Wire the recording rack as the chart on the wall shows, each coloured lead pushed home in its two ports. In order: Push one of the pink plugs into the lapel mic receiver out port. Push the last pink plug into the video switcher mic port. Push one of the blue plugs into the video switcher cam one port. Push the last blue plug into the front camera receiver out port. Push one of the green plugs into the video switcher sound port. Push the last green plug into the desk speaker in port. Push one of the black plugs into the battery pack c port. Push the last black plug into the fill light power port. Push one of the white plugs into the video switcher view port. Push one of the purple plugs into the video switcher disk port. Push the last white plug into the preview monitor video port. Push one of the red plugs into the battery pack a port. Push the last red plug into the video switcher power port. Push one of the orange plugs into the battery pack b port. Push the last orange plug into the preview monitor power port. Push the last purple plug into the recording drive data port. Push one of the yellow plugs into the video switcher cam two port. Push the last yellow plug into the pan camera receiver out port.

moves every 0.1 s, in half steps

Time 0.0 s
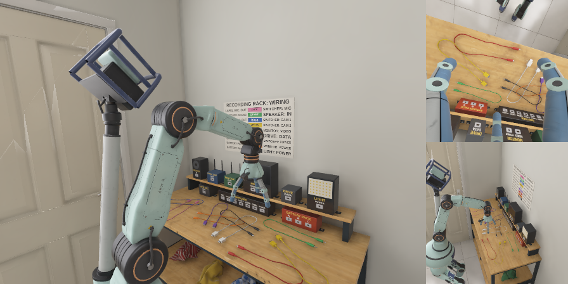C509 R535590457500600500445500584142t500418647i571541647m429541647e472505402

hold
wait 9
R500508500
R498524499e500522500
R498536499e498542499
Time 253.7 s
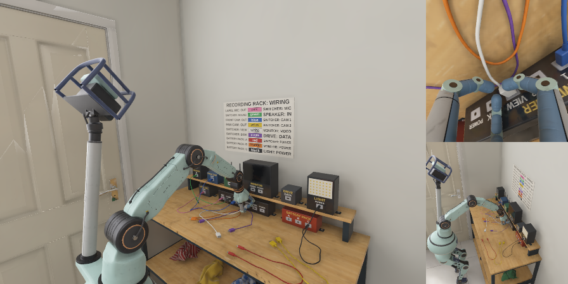C509 R541650553527592528532464588022t500483633i519508632m483510632e471549482

R496492495t500491500i505507501m495503501
R494484494t500498499
R488470489i500501500
R479456484i499498500
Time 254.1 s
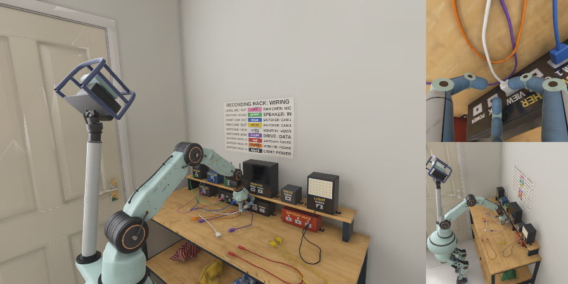C509 R539646551527592528532464588036t500475633i523515633m478513633e469546480

R467434481
R459422479
R460424482
R467440486
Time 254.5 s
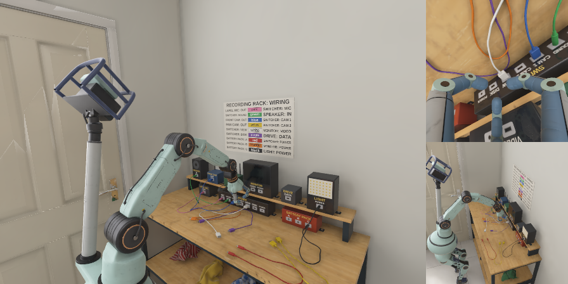C509 R531630547528592528532464587034t500475632i522513633m478513633e461534473

R481466494
hold
hold
hold
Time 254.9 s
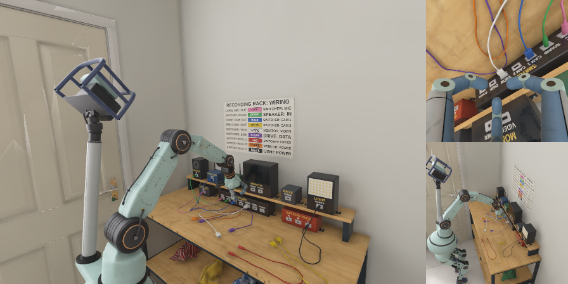C509 R529626546528592528532464588034t500475632i522513633m478513633e458531471

R484498475497514501500
R469498453497532501500
R468498454496552502500
R475498463494570506500
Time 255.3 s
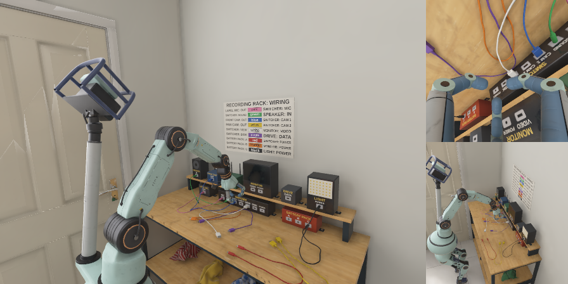C509 R524626539532593519552466578034t500475632i522513633m478513633e454527468

R482498471494580506500
R484500475496582507500
R486500476498584508500
R489500475498582508500
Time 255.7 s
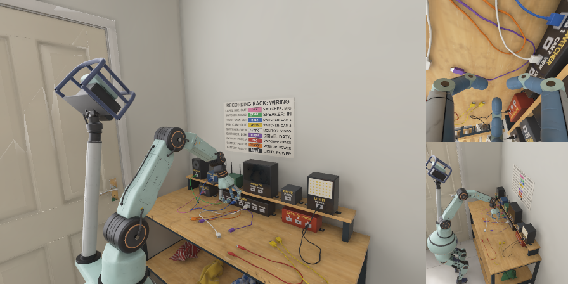C509 R520626532532595497590471534034t500475632i522513633m478513633e453528471

R491500476498580508500
R493500475500580509500
R494500474502582508500
R497500473503582506500
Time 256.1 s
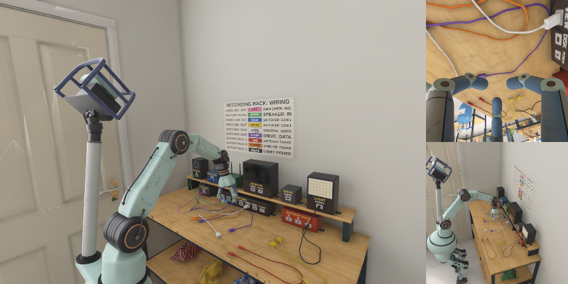C509 R518625526519596481594477475034t500475632i522513633m478513633e456532474

R503500474503582506500
R509502475504580505500
R510506474506580506500
R508512474507580504500
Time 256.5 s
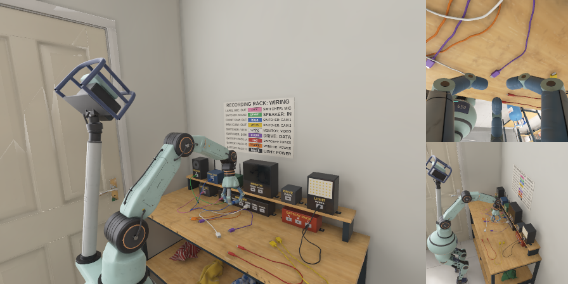C509 R519626520501598479562483423034t500475632i522513633m478513633e462535474

R505514475506580501500
R500518475506582501500
R498520476509580500500
R495522476507580499500
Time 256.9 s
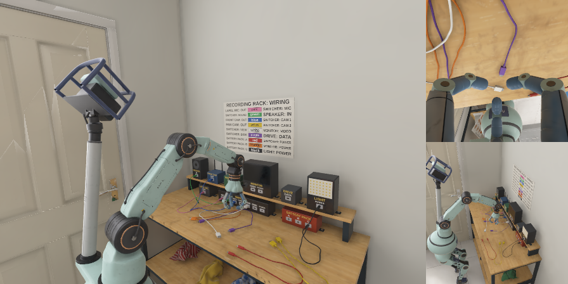C509 R519630515489599488506488401034t500475632i522513633m478513633e465535470

R495524476506580497500
R494530478506578497500
R492536477506572497500
R492544477505560496500
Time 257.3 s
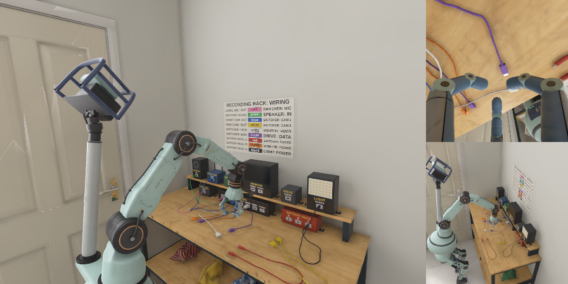C509 R517637510488599499449493414034t500475632i522513633m478513633e464532465

R496548484502536497500
R498542492
R499526497
hold
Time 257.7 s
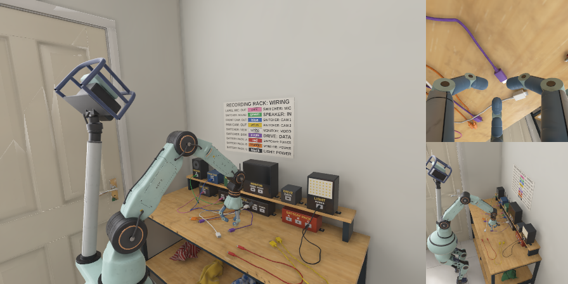C509 R517645508489599502436495423034t500475632i522513633m478513633e466532465

hold
R500500500
R502502501
R509512505500504500500
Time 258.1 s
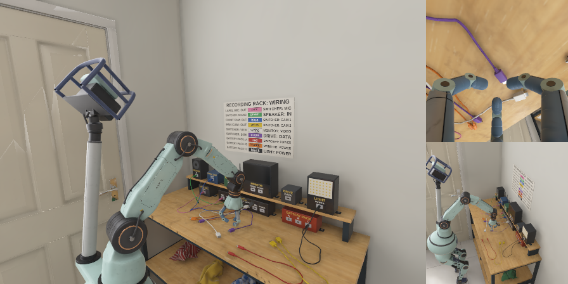C509 R517646508489599502436495423034t500475632i522513633m478513633e466533466

R516524509500506500500
R515530511500506500500
R511532509500504500500
R505530503
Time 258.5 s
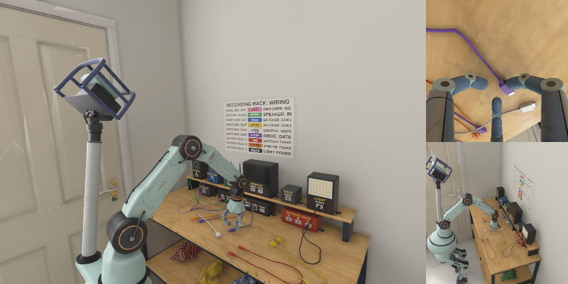C509 R520653510489599502433494426034t500475632i522513633m478513633e470537468

R502526501
R500520500
R500516500
R500510500
